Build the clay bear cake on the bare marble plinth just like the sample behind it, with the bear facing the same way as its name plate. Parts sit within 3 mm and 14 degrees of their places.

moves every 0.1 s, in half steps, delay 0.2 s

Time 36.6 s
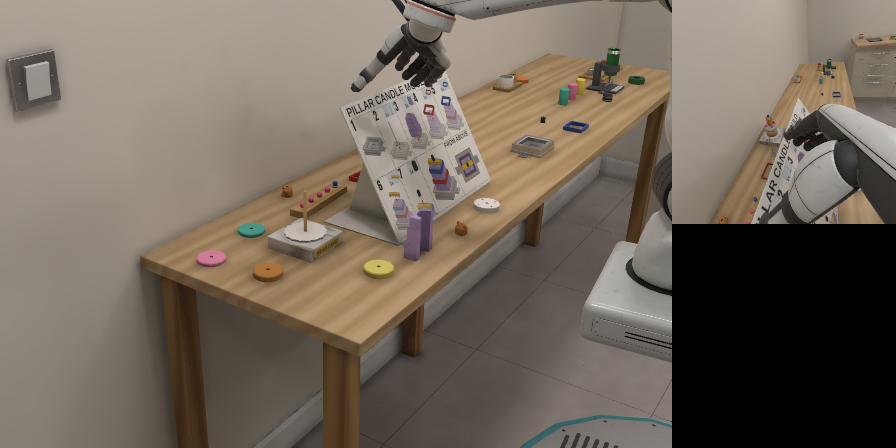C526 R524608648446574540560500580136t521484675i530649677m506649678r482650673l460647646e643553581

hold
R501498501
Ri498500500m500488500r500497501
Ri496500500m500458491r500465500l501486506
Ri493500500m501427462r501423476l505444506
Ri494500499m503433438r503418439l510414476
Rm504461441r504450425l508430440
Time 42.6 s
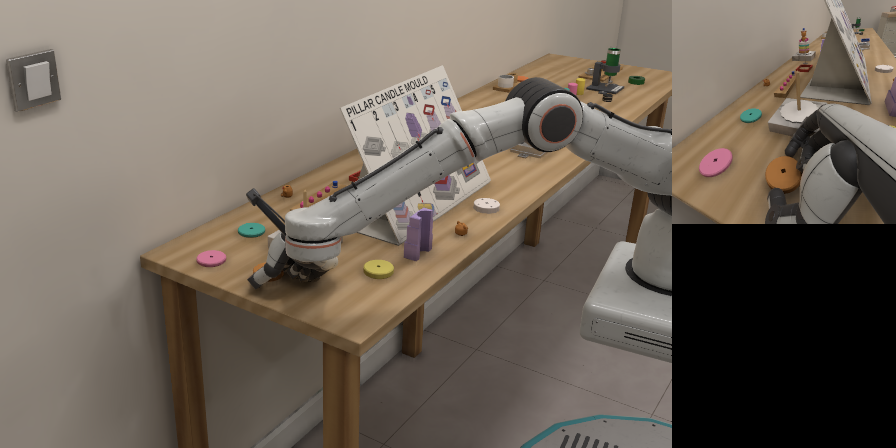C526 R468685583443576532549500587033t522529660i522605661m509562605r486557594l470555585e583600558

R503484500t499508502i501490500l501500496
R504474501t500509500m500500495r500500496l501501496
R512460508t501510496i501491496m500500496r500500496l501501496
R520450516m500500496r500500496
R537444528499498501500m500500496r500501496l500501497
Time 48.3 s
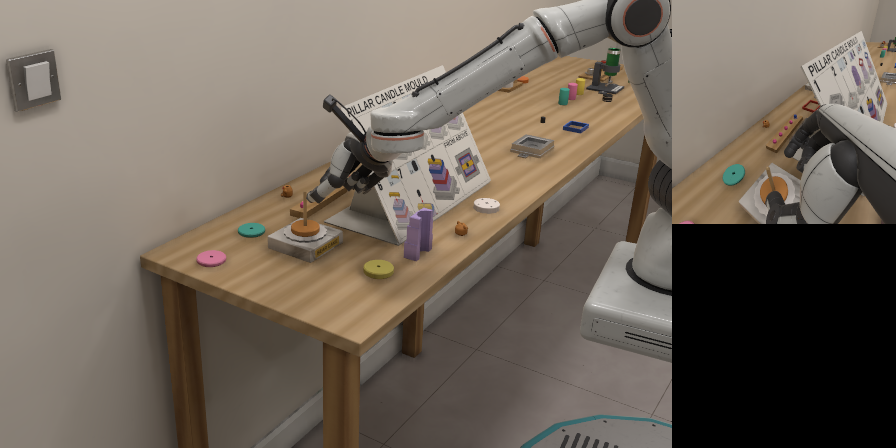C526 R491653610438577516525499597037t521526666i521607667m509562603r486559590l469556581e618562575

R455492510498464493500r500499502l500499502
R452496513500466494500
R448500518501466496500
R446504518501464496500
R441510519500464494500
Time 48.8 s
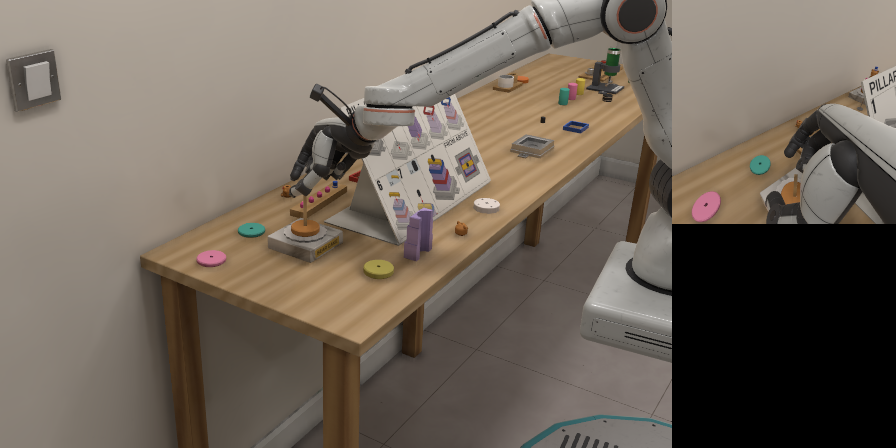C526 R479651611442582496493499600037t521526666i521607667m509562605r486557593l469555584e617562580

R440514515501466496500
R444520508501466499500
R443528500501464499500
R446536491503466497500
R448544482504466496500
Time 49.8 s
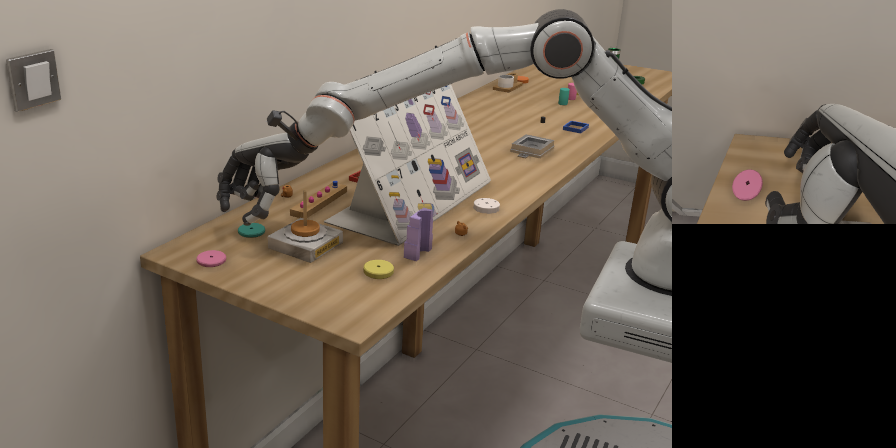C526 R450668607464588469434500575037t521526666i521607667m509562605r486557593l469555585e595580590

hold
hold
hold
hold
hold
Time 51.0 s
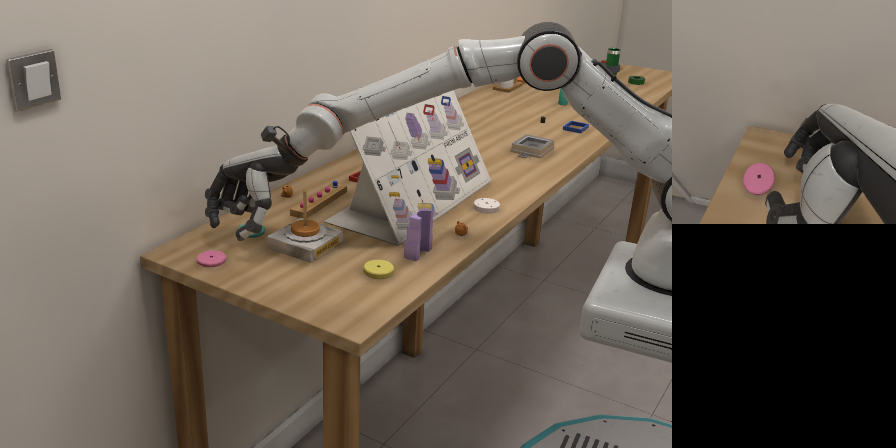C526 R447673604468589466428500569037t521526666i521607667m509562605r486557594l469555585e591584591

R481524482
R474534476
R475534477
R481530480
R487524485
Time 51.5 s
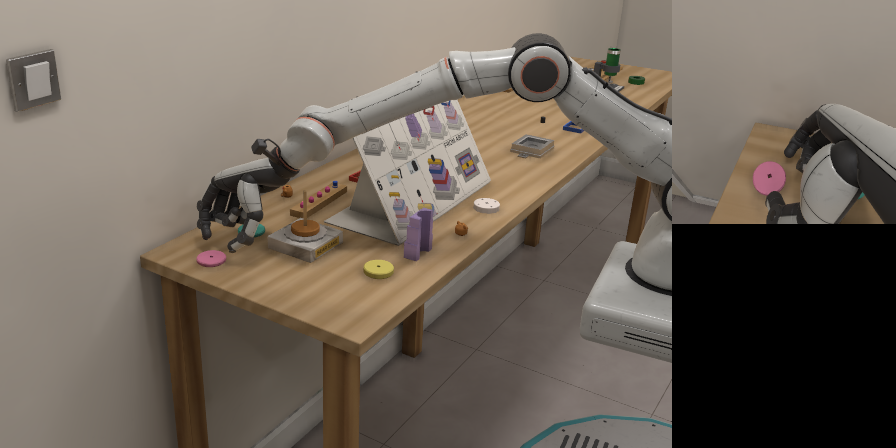C526 R442679600468589466428500569037t521526666i521607667m509562605r486557594l469555585e588589590

R493516493
R499512499
hold
hold
R503502500t502505491i502496491
R501502499
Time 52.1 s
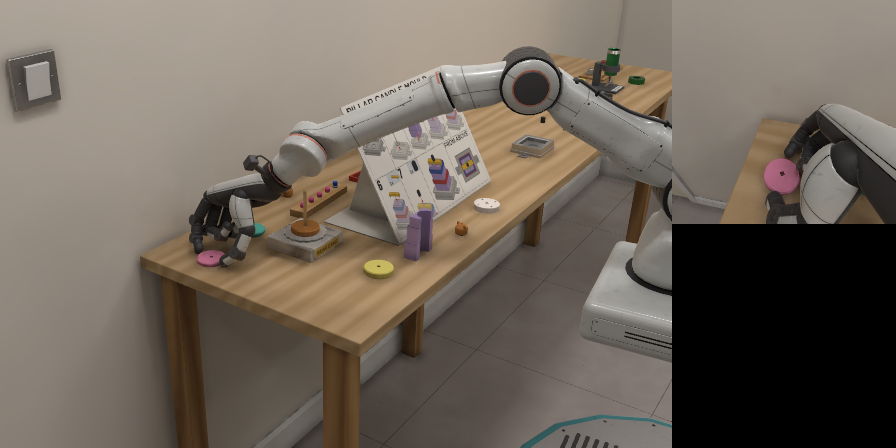C526 R439684597468588466428500569037t521526666i521607667m509562605r486557594l469555585e584594588

R499502499t502505491i502496491
R500500500t501504496i501497497
Rt499503501i500497499m500500499r500500499l501500499
R503498500t499506501i501493499m500500496r500500496l501501496
Rt499510500i501490498m500499495
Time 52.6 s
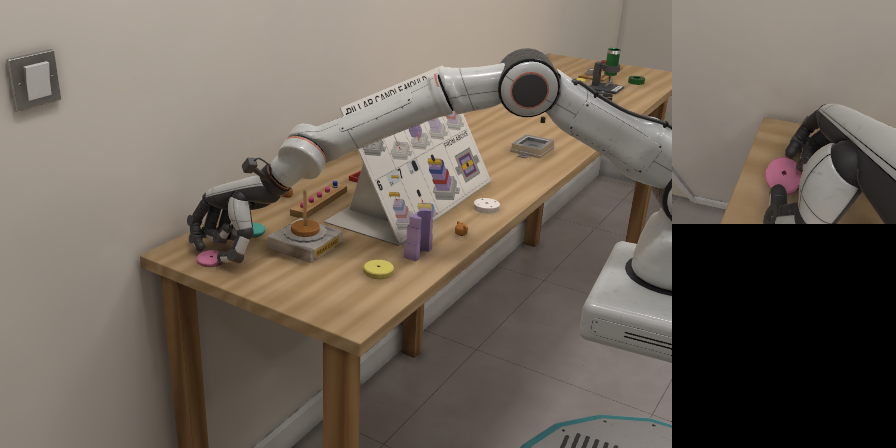C526 R439685597468589466428500569029t524531656i523602657m509562605r486557594l469555585e583595588

Rt501510498m500500495r500500496l501501496
R503498500t501511497i502490496m500500495r500500496l501501496
R503486500m500500496r500500496
R503472500500502500500m500500496r499501496l500501497
R507454504500508500500m500500496r499501496l500501497
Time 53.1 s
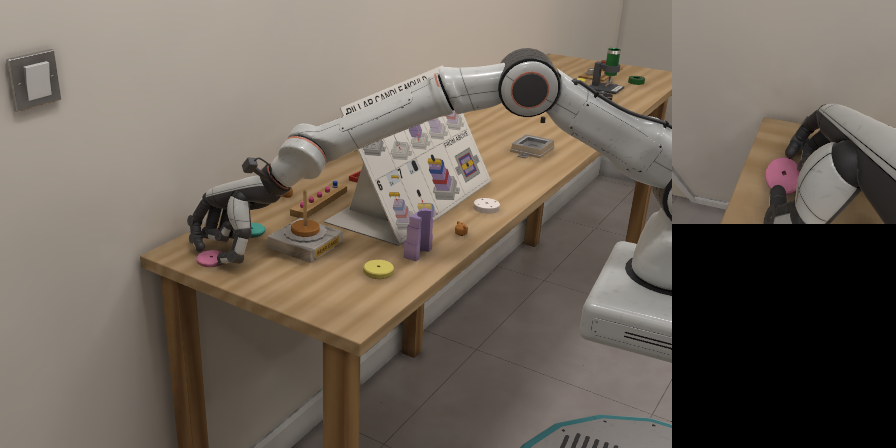C526 R439685597468589466428500569029t523531658i523601658m509562599r486557588l470557579e583595588

R513446507500514500500m500500496r500501496l500501497
R520442508500522500500m500500496r500501496l500501497
R524444509500528500500
R527442509500532500500t501511496i501490497m500501497r499502498l500501498
R530440511501536499500
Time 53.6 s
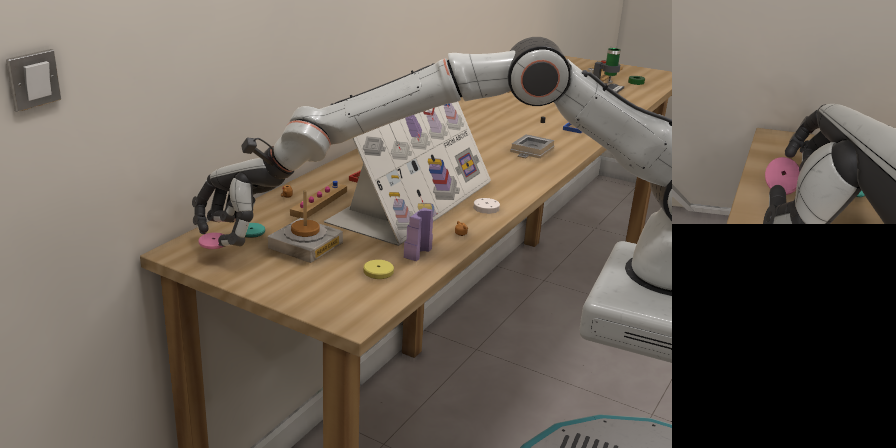C526 R441674598464588469436500577029t523531658i524601657m509561592r486558582l469558574e587589586

R536442511501536499500m500502498r499502499
R539448511503536500500
R546456509501536499500
R553462508501536499500
R558468507501536499500
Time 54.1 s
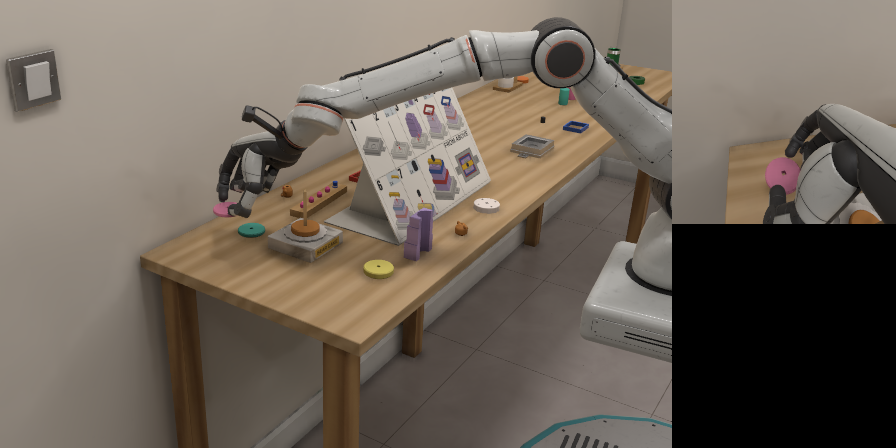C526 R449659602456588483463500593030t524531658i523601658m509564589r485560580l469559572e594580581

R565474506501536499500
R570480504500536497500
R574484503500536497500
R577490502500536497500
R578492504500536497500
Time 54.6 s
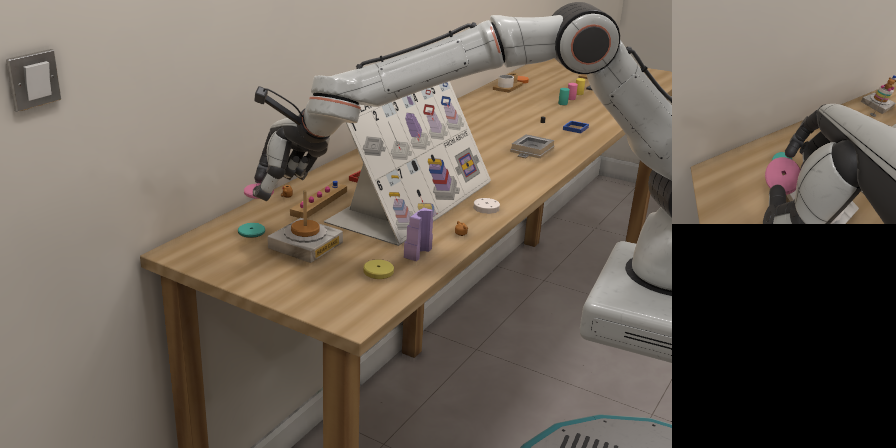C526 R465651604452588498496500600030t524531658i523601658m509564589r485560580l469559572e602573577

R578492504500536497500
R575494504500536497500
R571496503500534497500
R567500501500532497500
R552498502500526497500
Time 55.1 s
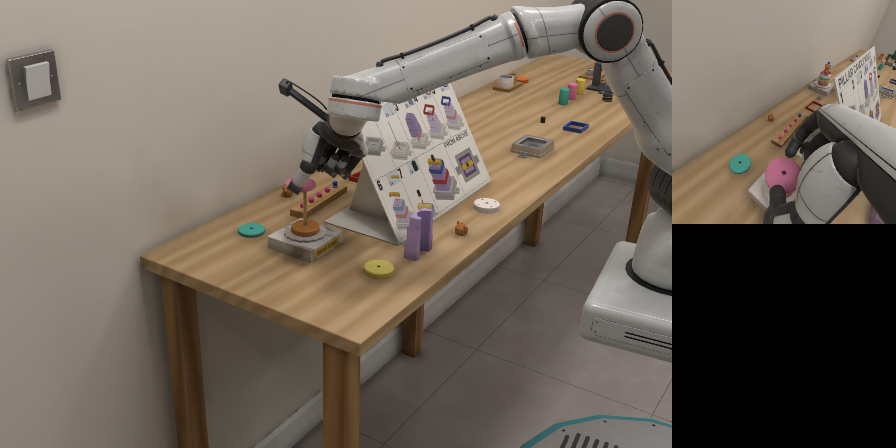C526 R485649606454588514529501596030t524531658i523601658m509564589r485560580l469559572e608568574

R541500503500520497500
R524500500500512497500
hold
hold
hold
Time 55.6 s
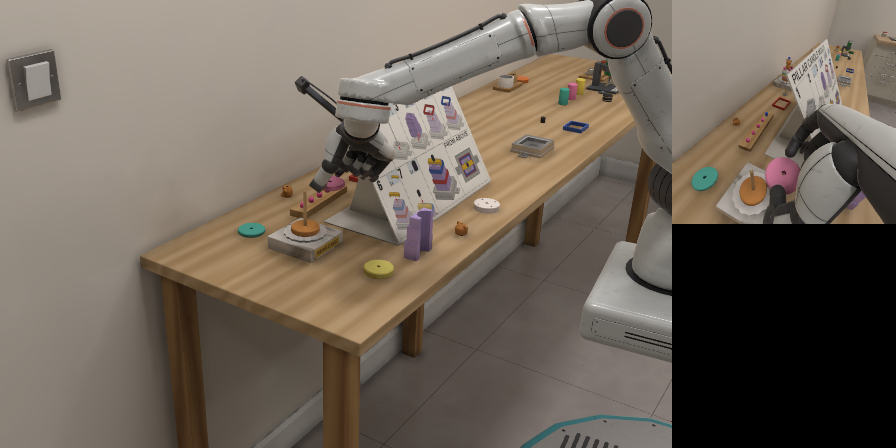C526 R497649607458588523549500587030t524531658i523601658m509564589r485560580l469559572e610566574

R482502513
R463508526
R452512532
R453508530500502500500
R466510523
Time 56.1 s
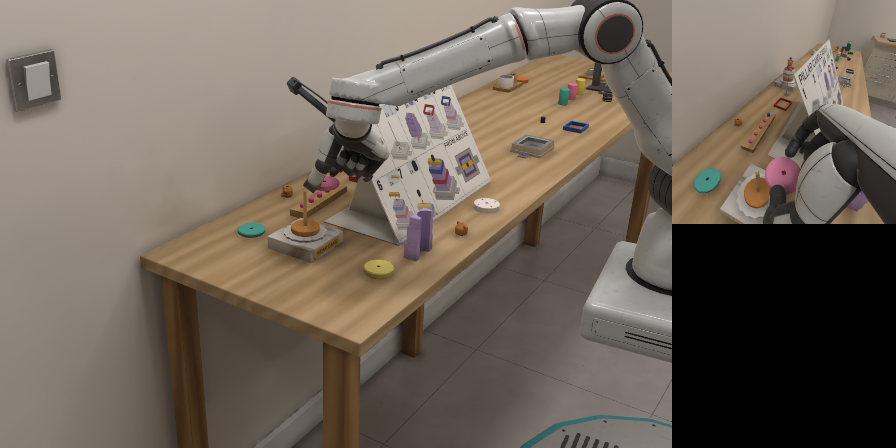C526 R493650609460589523549500587030t524531658i523601658m509564589r485560580l469559572e606569574

R482512513
R495512506
R500512503
R501512501
R503514500
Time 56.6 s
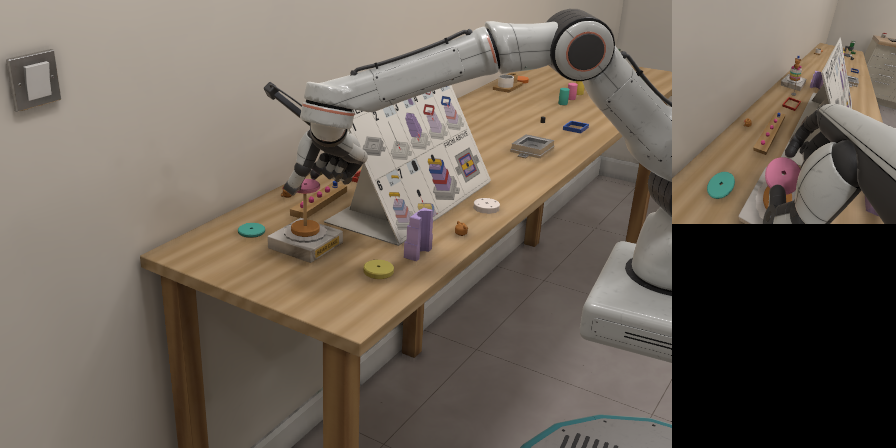C526 R485654614460589523550500587030t524531658i523601658m509564589r485560580l469559572e598576575

R503528500
R504542501t500512496i501491497
R504548501
R503550500
R504550501
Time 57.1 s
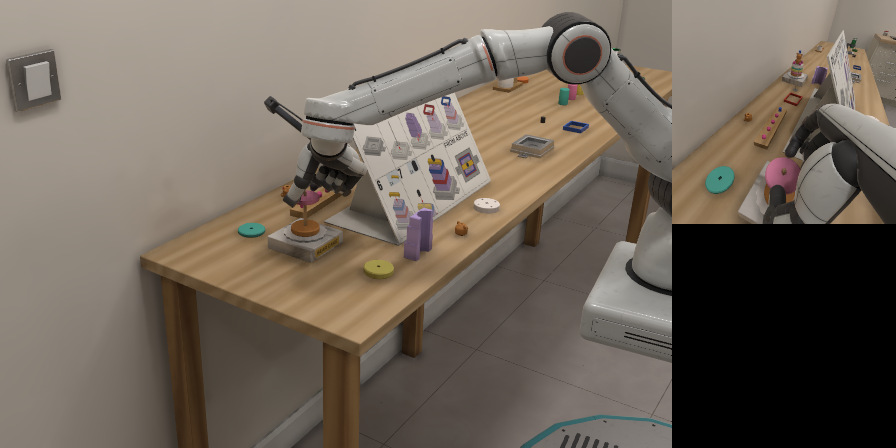C526 R485661614460589523550500587030t524531658i523601658m509564589r485560580l469559572e597577575

R504542501
R504530501
R504520501
R504508501
hold
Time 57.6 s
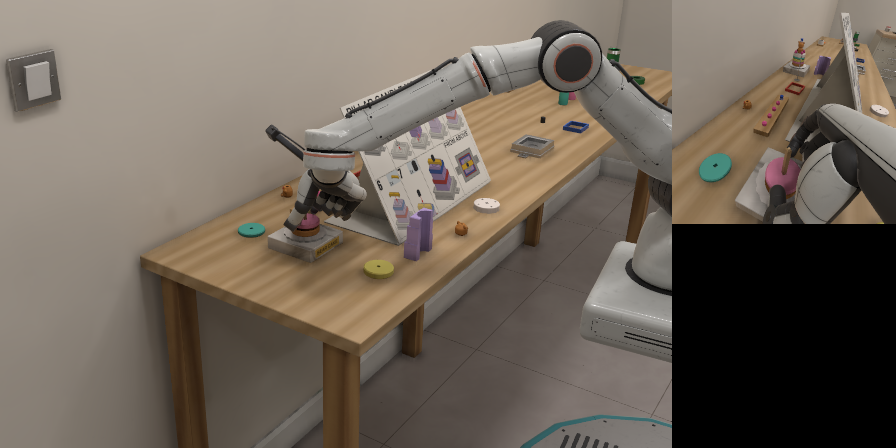C526 R485673614460589523550500587030t524531657i523601658m509564589r485560580l469559572e594581575

R503502503500500500500
hold
Rt500509497i501493498
R504498501t500503499i500498499
R504494501t500500501i500501501
R507490498t499499503i499502503
R508482497t500498505i499503505
R510466495t498497505i499503507m500499502r500499501l500499501
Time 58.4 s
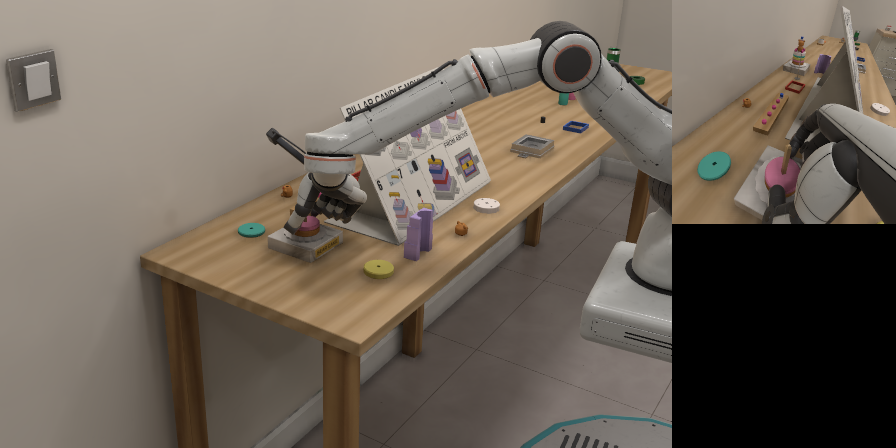C526 R485674614460589523550500587030t524531657i523601657m509564589r485560580l469559572e594581575

R513450495t496496508i499503508m500499508r500500505l501498505
R524434489t497497506i499503506m500499508r500498505l500498504
R536430479501504501500t497500502m500500509r500498510l501498507
R547446467503516503500t500501499m500500508l500500505
R552472455504526504500t501499500m500499507r500499506l500501504
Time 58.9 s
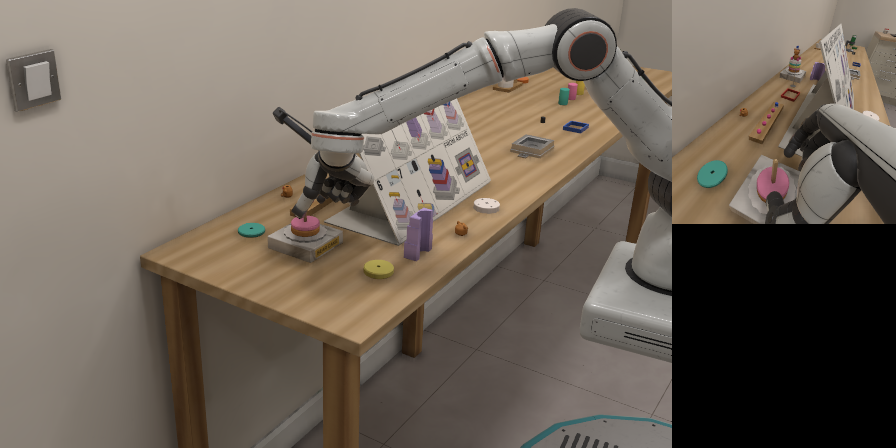C526 R489662612459588523550500587038t521526668i521607669m509562596r486559585l469557577e599575575

R550498451507532507500m500499505r500500503l501500502
R550514448506534508500r500500502l501500502
R554528441506534505500r500500502
R557532435506536505500l500499502
R559538430509536505500
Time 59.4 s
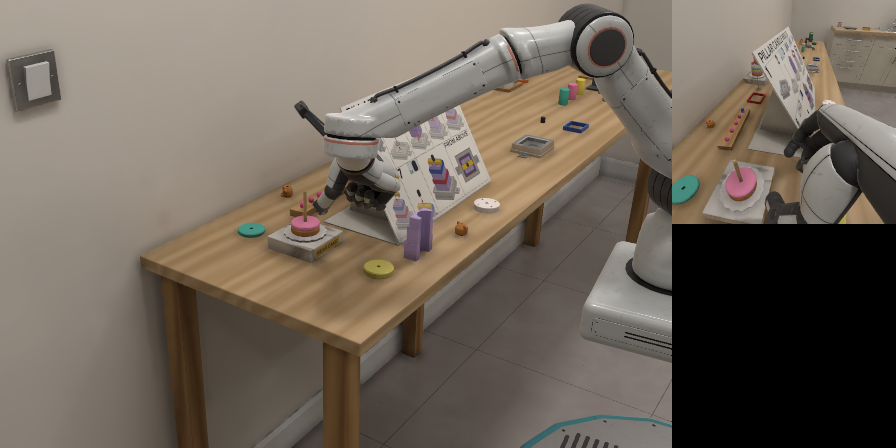C526 R502658600462584537570500571038t521525667i521608669m509561605r486557593l469557582e603573569

R562540429509534505500l501499501
R561540434507532504500l501499501
R557536441506530503500
R546530453504526501500
R534522466501520501500
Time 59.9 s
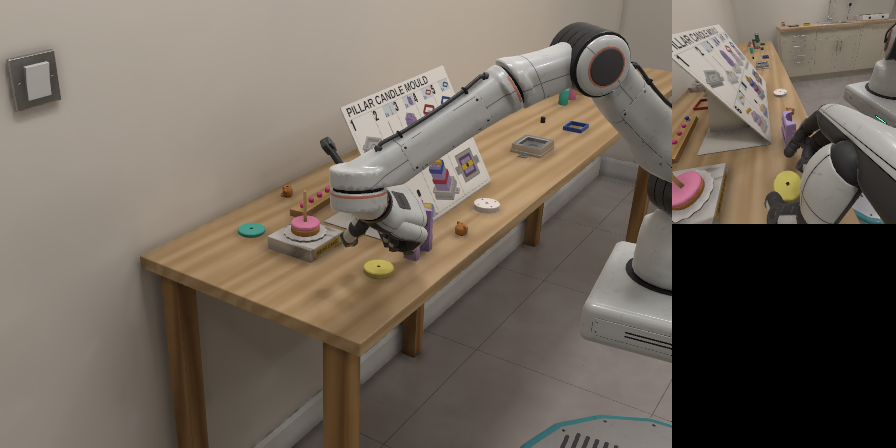C526 R517667584470579553587500549038t522525667i521608669m509561605r486557594l470556584e599578560

R520512481500510500500
hold
hold
R501500501
hold
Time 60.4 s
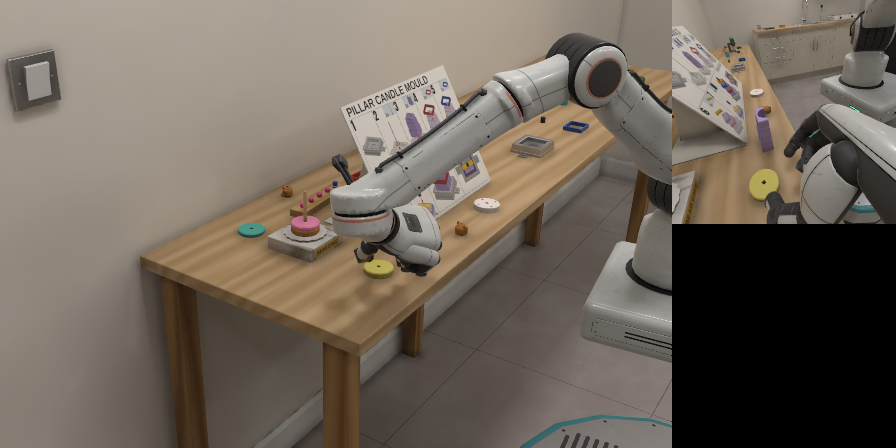C526 R525672576477578559593500536038t521525667i521608669m509561605r486557594l470555585e597581556

hold
R496512513
R493526526
R490536534
R489534533
R491532527
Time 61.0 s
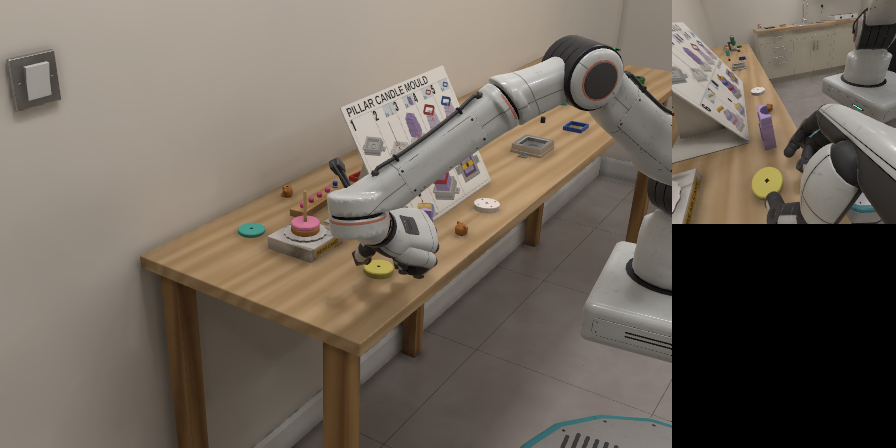C526 R524675579478578559593500536038t521525667i521608669m509561605r486557594l470555585e595583557

R494526519
R499518510
R502512504
R501506501
hold
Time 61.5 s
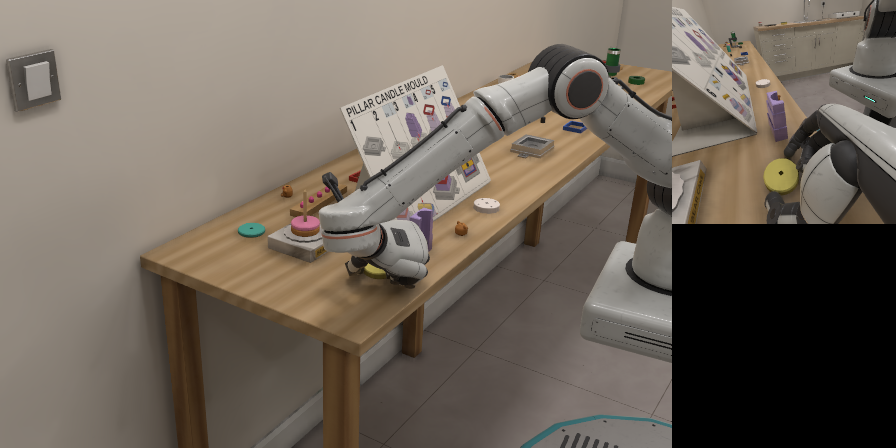C526 R521684585478578559593500536038t521525667i521608669m509561605r486557594l470555585e592586559

hold
R502502504t500504491i501495491
R500504506
R499506507t501504491i502496491
R500504506t500501502i500499502r500500499
Rt500504504i500495503m500500497r500500497l500501497
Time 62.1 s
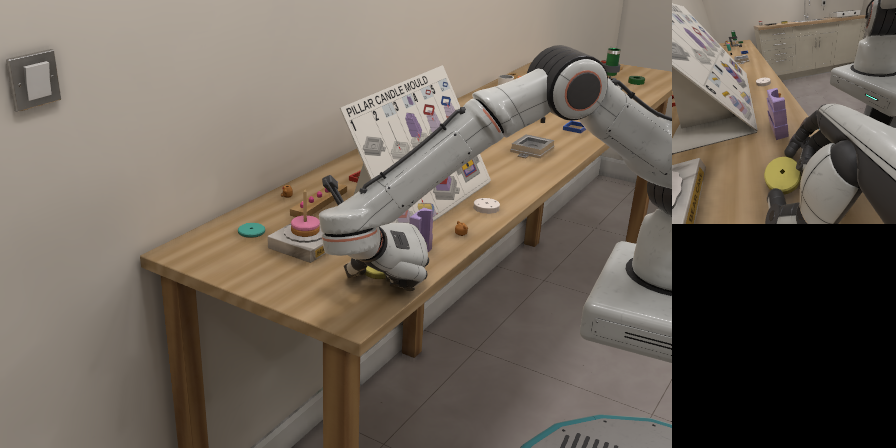C526 R521685586478578559593500536033t522529660i522604662m509561605r486557594l470555585e591587559

R501496501t499508503i500491502m500499495r500500496l501501496
R501486501t500509500i501490499r500500496
R497472500t500509497i502490496m500500495r500500496l501501496
R483458495m500500495r500500496
R466452493500498500500r500501496l501501497
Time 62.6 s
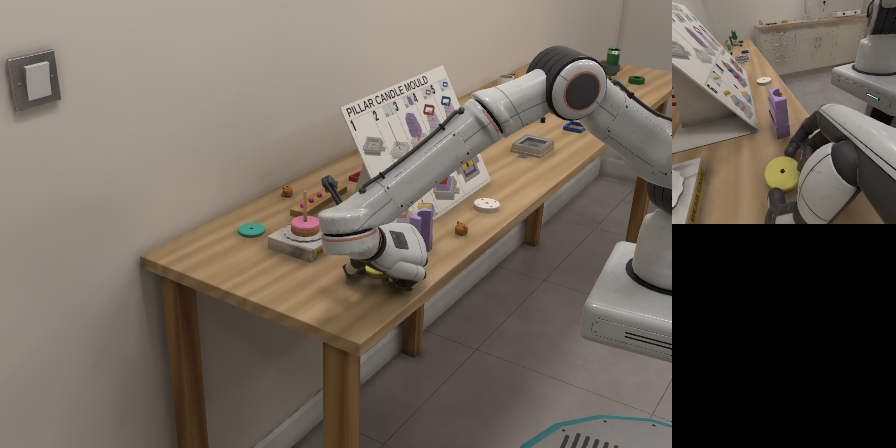C526 R520685586478578558593500536031t522529663i522603664m509561601r486557590l470556581e591587559

R451446506501490501500t501510497i501492497m500500496r500501496l500501497
R441436522501482501500m500500496r500501496l500501497
R444426541500472500500i501492498m500500496r500501496l500501497
R451422556501466501500m500501497r500501496l500501497
R459424560501466501500
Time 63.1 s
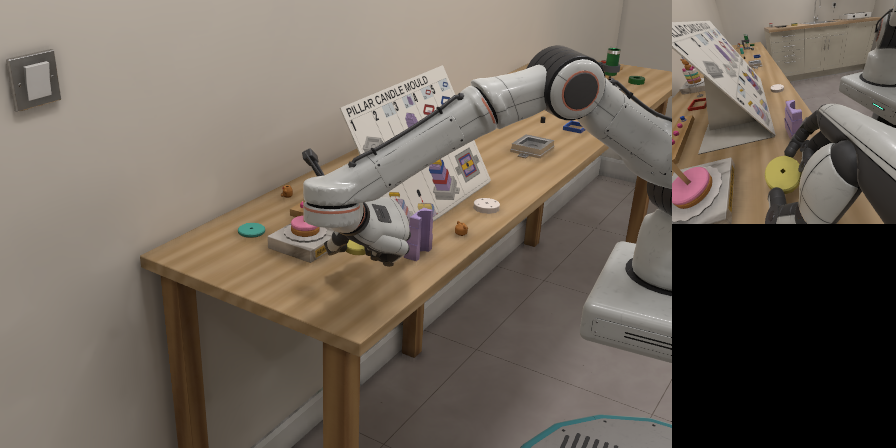C526 R509671588473578557590500543031t522529661i522603662m509561594r486558584l469558576e591587560

R463430555501468501500m500502498r499502498l500501498
R469442545501474501500
R479456535501482501500t501509498m500502498r499502499
R491476519501490501500
R499490507
